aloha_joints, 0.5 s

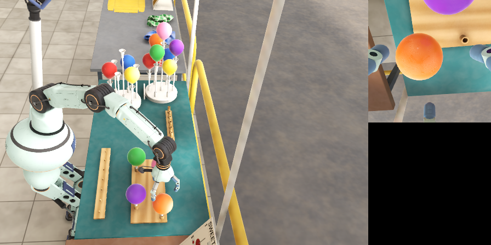R joints 49 54 50 6 71 -96, 427 -504 200, 0 1 -100, 70 71 0, 110, tips 0 -63 147, 54 32 147, -54 31 146. Torso joints 271. Base. Camera 161 -1459 1435, 25 72 -65, 96 -26 8
[0.854, 0.947, 0.874, 0.113, 1.237, -1.680, 0.77, 0.000, -0.063, 0.147, 0.054, 0.032, 0.147, -0.054, 0.031, 0.146, 0.271, 0.000, 0.000, 0.000]

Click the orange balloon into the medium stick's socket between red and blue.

[0.869, 1.030, 0.727, 0.111, 1.294, -1.688, 0.78, 0.000, -0.063, 0.147, 0.055, 0.032, 0.147, -0.055, 0.032, 0.147, 0.271, 0.000, 0.000, 0.000]
